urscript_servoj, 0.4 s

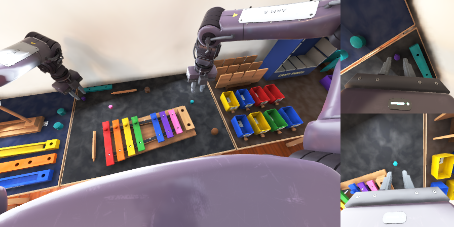R joints 112 40 -123 99 -69 14 -27, 498 -213 875, 0 0 -100, -10 -100 0, 30. L joints 93 26 -129 39 -65 30 -17, 634 368 802, 0 0 -100, 81 -58 0, 33. Torso joints 670. Base. Camera 122 -12 1363, 48 -9 -87, -19 -98 0
servoj([1.9587, 0.6970, -2.1414, 1.7364, -1.2110, 0.2367, -0.4738]) # right
rq_move(186) # right
servoj([1.6167, 0.4611, -2.2493, 0.6882, -1.1411, 0.5187, -0.2903]) # left
rq_move(179) # left
set_torso([0.670])
set_base([0.000, 0.000, 0.0000])

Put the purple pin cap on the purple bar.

servoj([1.5574, 0.4342, -2.2562, 0.6285, -1.1035, 0.5314, -0.2907]) # left
rq_move(255) # left
set_base([0.000, 0.000, -0.0003])
